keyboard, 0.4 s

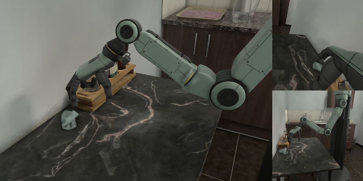R -150 415 701, -3 100 -1, -100 -3 -5, 90, tips 19 1 149, 30 110 150, 8 111 150, -13 48 80. Base. Camera 548, 0 47 88, 100 0 0

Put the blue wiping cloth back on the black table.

esc
